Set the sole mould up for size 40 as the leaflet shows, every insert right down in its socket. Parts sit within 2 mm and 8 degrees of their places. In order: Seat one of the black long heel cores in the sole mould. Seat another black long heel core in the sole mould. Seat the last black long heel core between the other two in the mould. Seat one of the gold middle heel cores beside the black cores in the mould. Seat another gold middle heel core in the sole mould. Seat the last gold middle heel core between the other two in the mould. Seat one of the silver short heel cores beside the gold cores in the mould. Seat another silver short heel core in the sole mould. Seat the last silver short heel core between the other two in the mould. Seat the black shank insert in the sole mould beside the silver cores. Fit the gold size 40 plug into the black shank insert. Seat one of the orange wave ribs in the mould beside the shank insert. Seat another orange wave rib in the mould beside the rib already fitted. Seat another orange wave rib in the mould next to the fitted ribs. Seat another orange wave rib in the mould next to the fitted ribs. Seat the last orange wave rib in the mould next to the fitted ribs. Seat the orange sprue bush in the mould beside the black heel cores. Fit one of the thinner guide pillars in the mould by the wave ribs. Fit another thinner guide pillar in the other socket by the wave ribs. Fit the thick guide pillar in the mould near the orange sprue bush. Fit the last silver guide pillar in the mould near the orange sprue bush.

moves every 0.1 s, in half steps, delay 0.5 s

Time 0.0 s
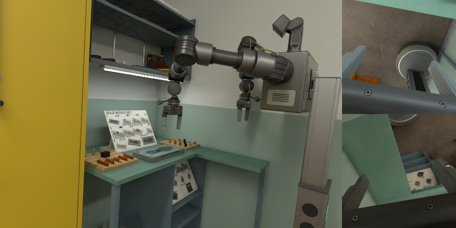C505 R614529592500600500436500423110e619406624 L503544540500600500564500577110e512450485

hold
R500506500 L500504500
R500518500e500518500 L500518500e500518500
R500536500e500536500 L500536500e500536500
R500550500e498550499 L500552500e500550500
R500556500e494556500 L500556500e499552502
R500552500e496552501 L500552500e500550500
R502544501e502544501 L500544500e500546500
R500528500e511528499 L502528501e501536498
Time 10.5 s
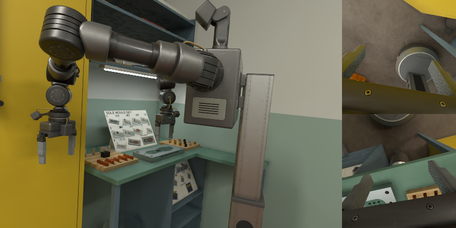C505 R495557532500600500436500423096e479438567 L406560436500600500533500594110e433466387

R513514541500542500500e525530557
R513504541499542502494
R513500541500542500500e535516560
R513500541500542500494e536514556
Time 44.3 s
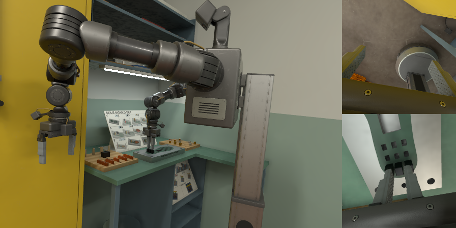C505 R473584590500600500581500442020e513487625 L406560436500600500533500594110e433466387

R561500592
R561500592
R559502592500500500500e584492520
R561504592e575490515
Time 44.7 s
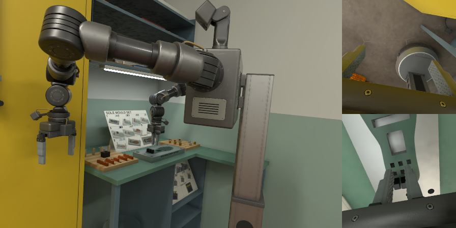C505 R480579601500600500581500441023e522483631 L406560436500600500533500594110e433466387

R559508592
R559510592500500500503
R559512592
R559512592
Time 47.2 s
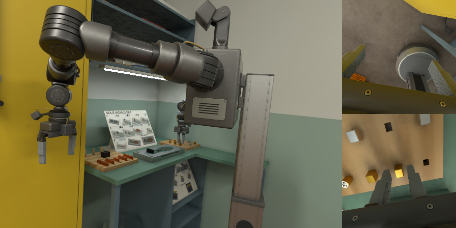C505 R524590669500600500581500442028e564484640 L406560436500600500533500594110e433466387

hold
hold
hold
R500498500
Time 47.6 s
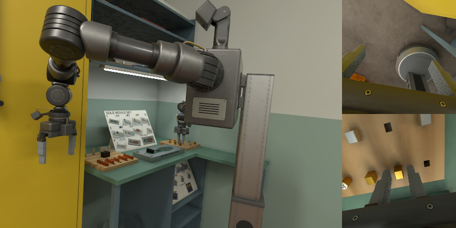C505 R524591669500600500581500442028e565484640 L406560436500600500533500594110e433466387

R500490500
R500478500
R500462500
R499454498
R493456490
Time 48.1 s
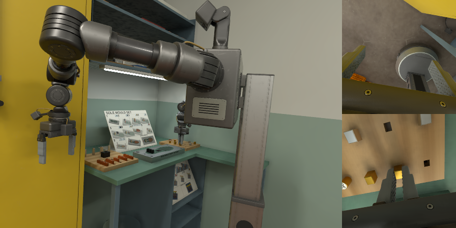C505 R524591669500600500581500442012e564484640 L406560436500600500533500594110e433466387

R482468474
R466482453
R451494430
R440498419
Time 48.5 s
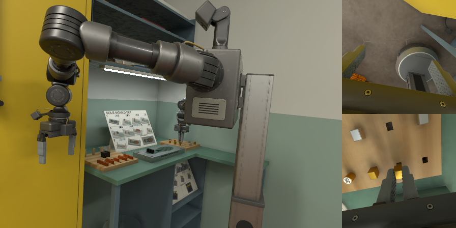C505 R524585669500600500581501442012e567481640 L406560436500600500533500594110e433466387

R439500414
R439500414
R439500414e446500499
R439500416e438498497
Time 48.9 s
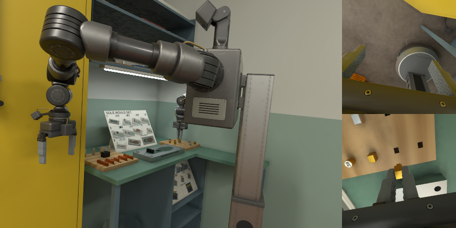C505 R518580660500600501581500442012e567480640 L406560436500600500533500594110e433466387

R439498416e437498495
R441500417e434502492
R441500417
R441500417
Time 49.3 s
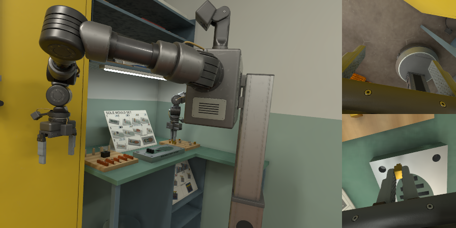C505 R507580646500600501581500442012e561481640 L406560436500600500533500594110e433466387

R441500415
R439498416
R439500414
R439504416e416504468
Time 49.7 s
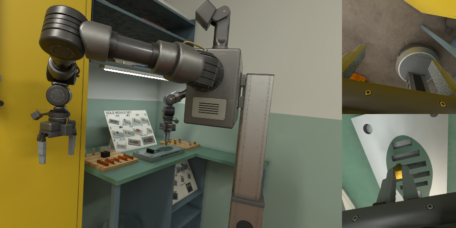C505 R494580627500600501581500442012e545481639 L406560436500600500533500594110e433465387

R444508420
R455510437
R472510459
R488508482
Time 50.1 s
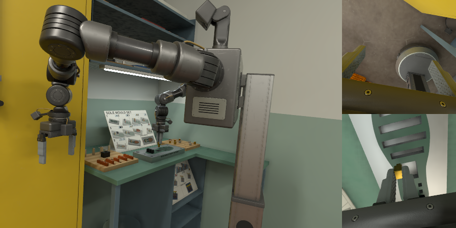C505 R482580610500600500581500442012e530483634 L406560436500600500533500594110e433465387

hold
R500500500
hold
hold
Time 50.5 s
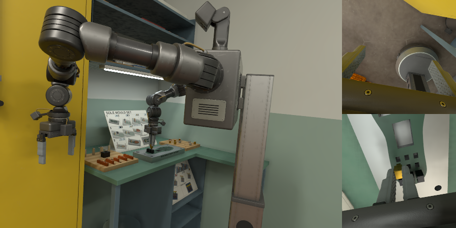C505 R473582598500600501581500442012e518484629 L405560436500600500533500594110e433466387

R498500499
R498502499
R500506500
R500508500
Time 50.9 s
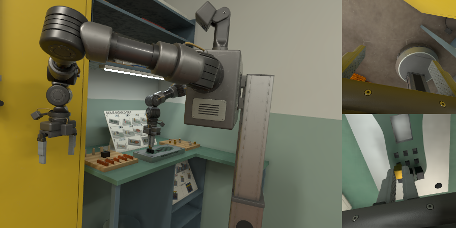C505 R472583597500600500581500442012e516485628 L406560436500600500533500594110e433466387

R500510500
R500510500
R500510500
R500510500
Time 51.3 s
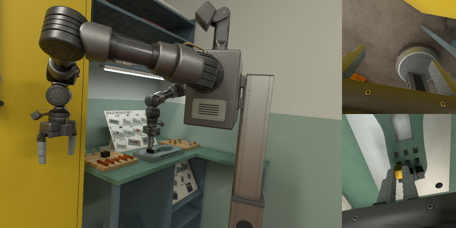C505 R472583596500600500581500442012e515485627 L406560436500600500533500594110e433466387

R500510500
R500510500
R500508500
R500506500
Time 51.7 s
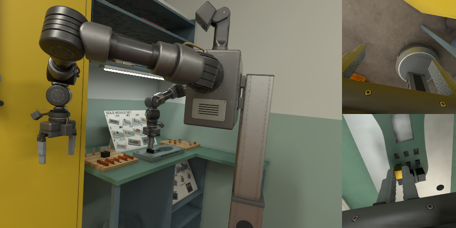C505 R472585596500600500581500442012e515486627 L406560436500600500533500594110e433466387

R500504500500500500510
R500502500500500500508
hold
hold
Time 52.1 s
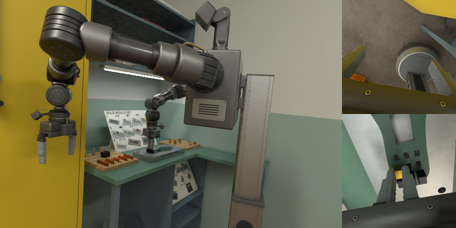C505 R472587596500600500581500442012e515488627 L406560436500600500533500594110e433466387

hold
hold
R502492501
R502484501
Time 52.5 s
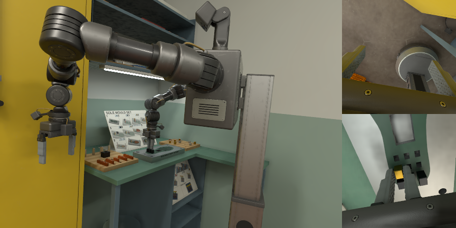C505 R472588596500600500581500442020e515488627 L406560436500600500533500594110e433466387

R510474509
R521468522502500499500
R541464547505500497500
R559464569505500495503e562468532
R573470581505500495500e574472533
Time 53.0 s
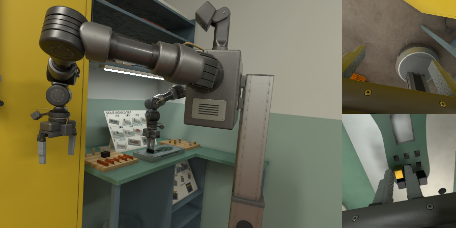C505 R472587596500600500581500442020e515488627 L406560436500600500533500594110e433466387

R574478583506500493500e576476532
R575490581508500494500e576486526
R571496580508500494500
R571498580507500496500
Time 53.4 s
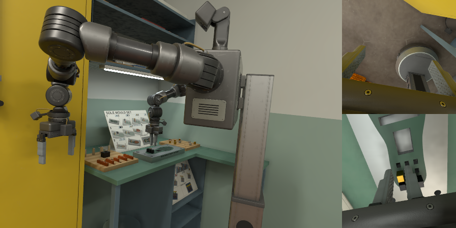C505 R479580605501600503581501442020e523483632 L406560436500600500533500594110e433466387

R575504581508500494504
R573500581508500494500
R571498580508500494500
R571500580507500496500
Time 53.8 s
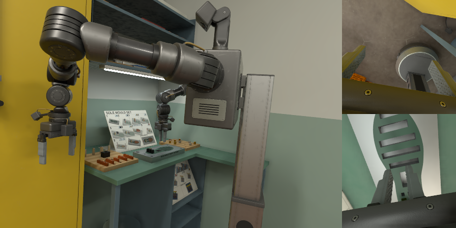C505 R492577619505600507581500442023e535480636 L406559436500600500533500594110e433466387

R572500583507500496500
R573502581507500496500
R573504581508500494500
R573510581508502494500
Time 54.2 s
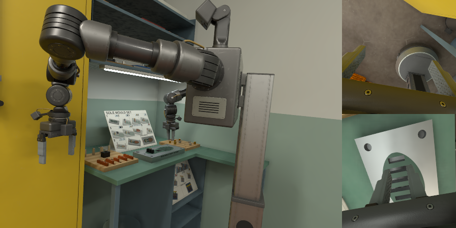C505 R506577635508599512581500442027e550479639 L406560436500600500533500594110e433465387

R571512580508502494500
R573514581507500496500
R571514580507500496500
R575516581508500494500
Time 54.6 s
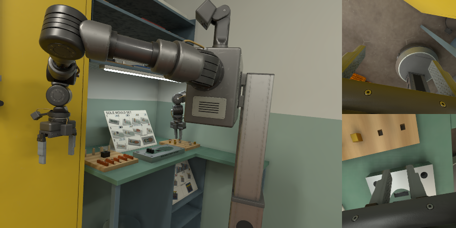C505 R521577652511598516581500442027e563479640 L406560436500600500533500594110e433465387

R571516580510500494500
R573516581509500496500
R567514577507500496500
R553510561505500495500
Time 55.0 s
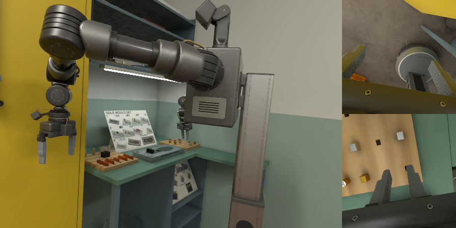C505 R535580668515597521581500441027e572480640 L406560436500600500533500594110e433465387

R535506539505500497500
R514502516
R505500505
hold
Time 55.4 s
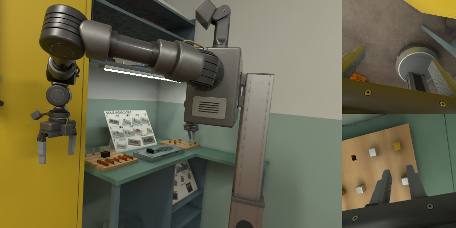C505 R549583684518595526581500441027e577481639 L406560436500600500533500594110e433465387

hold
hold
R500514500
R501524498
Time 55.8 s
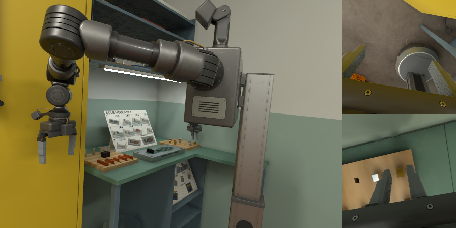C505 R555584691520594528581500441027e578482639 L406560436500600500533500594110e433465387

R501530498
R500526500
R500516500
hold
hold
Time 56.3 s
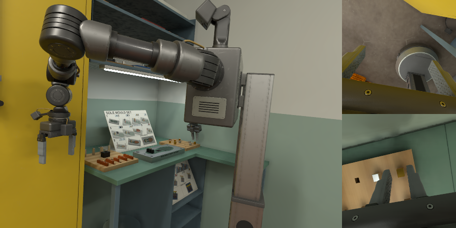C505 R555585691520594528581501441027e577482639 L406560436500600500533500594110e433465387

R500498500500498500473
hold
R500500500500500500500
hold
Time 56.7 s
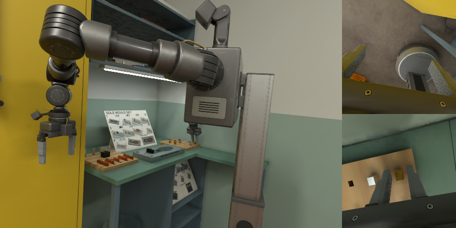C505 R556590691520594528581500441027e575484639 L406560436500600500533500594110e433465387

hold
hold
R500498500
R500492500
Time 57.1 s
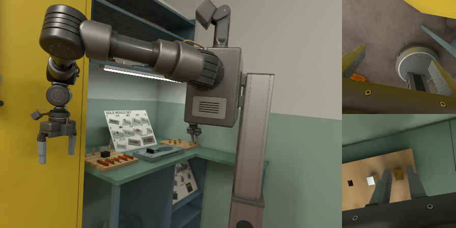C505 R556590691520594528581500442015e575484639 L406560436500600500533500594110e433465387

R500482500
R500470500
R499460498
R493456488
R482458474
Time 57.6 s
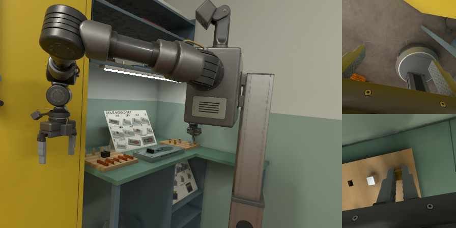C505 R556590691520594528581500442012e575484639 L406560436500600500533500594110e433465387

R462464450
R443474430
R436486417
R433494414
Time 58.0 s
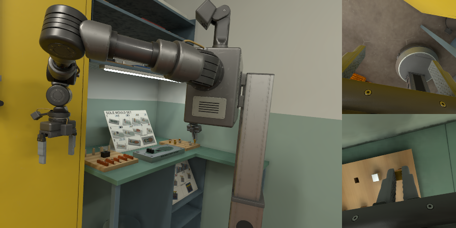C505 R555584691520594528581500442012e578482639 L406560436500600500533500594110e433465387

R433500412
R433500414e446500508 Le502500501
R435502413e438500505
R436498417e434500504
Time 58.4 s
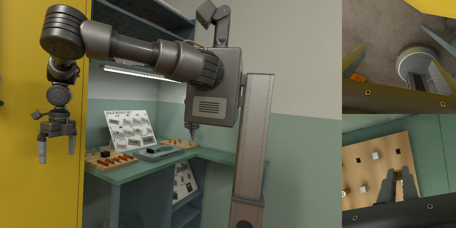C505 R547577680519594528581501442012e580480639 L406560436500600500533500594110e433465387

R435500413e427502502
R435502415e413498498
R433502412e404488496
R435500415e399482490
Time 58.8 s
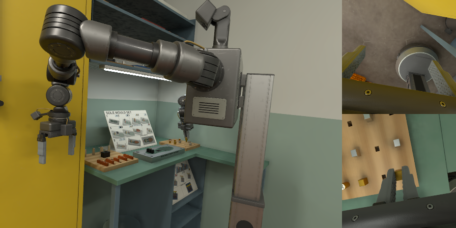C505 R534577663519594529581501442012e573480640 L406560436500600500533500594110e433465387

R435498413e393484482
R435498413e389482475
R437498416e392486469
R435500415e391484461 Le501500498
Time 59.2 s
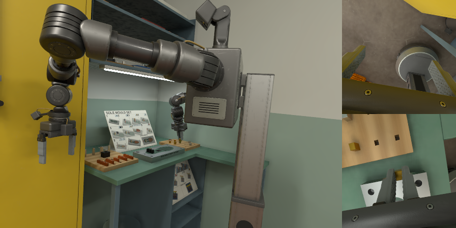C505 R520577644520594528581501442012e553480640 L406560436500600500533500594110e433465387

R435500415e393486453
R435500415e396490448
R435502415
R435508415
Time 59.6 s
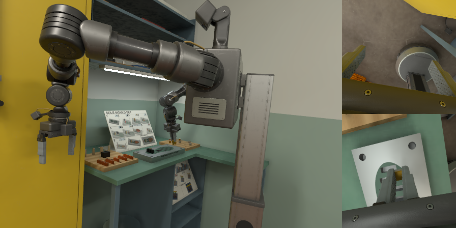C505 R508577629520594528581501442012e537477637 L406560436500600500533500594110e433465387

R435518413e406504430
R438524418e409502424
R452520436
R470514458
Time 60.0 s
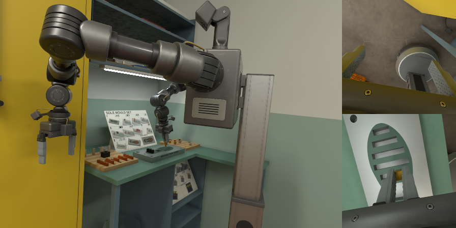C505 R495577612520594528581500442012e516475628 L406560436500600500533500594110e433465387

R487506482
hold
hold
hold
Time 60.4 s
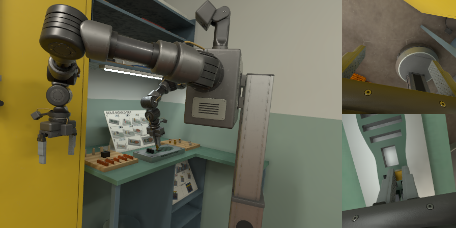C505 R483581596520594528581500442012e497476614 L406560436500600500533500594110e433465387

hold
R498500499
R499504502
R501506502
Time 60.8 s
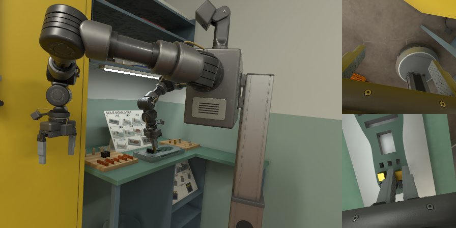C505 R480582592520594528581500442012e493477609 L406560436500600500533500594110e433465387

R501508502
R500510500
R501510498
R500510500
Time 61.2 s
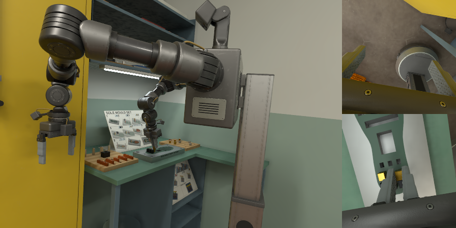C505 R480582592520594528581500442012e493477609 L406560436500600500533500594110e433465387

R500510500
R500510500
R502510501
R502508501
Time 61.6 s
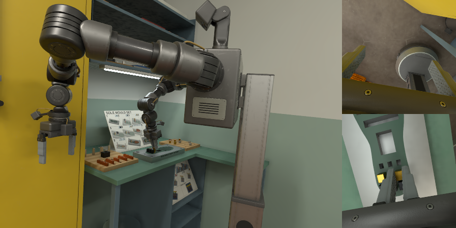C505 R480584592520594528581500442012e493479609 L406560436500600500533500594110e433465387

R500506500
R500502500500500500510
R500500500500500500508
hold
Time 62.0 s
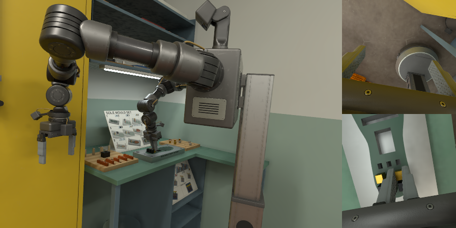C505 R480586592520594528581500442012e492480609 L406560436500600500533500594110e433465387

hold
hold
hold
hold
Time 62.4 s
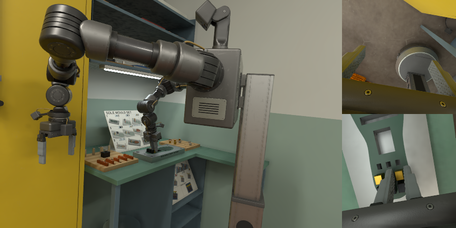C505 R480587592520594528581500442022e492481609 L406560436500600500533500594110e433465387

hold
R500492500
R501480502
R507466512498500501500
R513458529
R523460557495500505500
R533472582492500506503e582464571
R541486597490500506500
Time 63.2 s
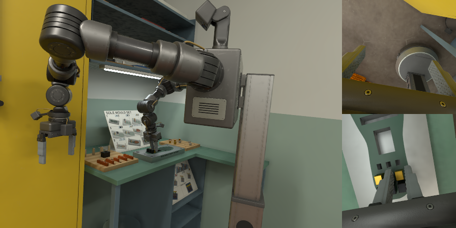C505 R480586592520594528581500442020e493480609 L406560436500600500533500594110e433465387

R541494599490500506505
R541500597490500507500e611502565
R539500596491500508500e613512557
R539502596491500508500e613516549
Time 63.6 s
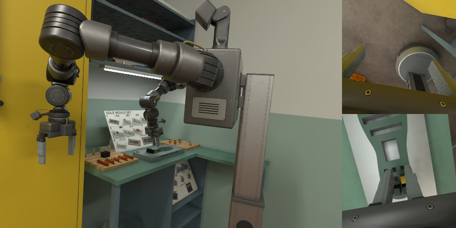C505 R483579600518595526581501442020e503473619 L406560435500600500533500594110e433465387

R539504596491500508500e606522538
R541508599491500508500e598518530
R541514599492500506503e586522520 Le500498500
R539516598492500506500e571522512
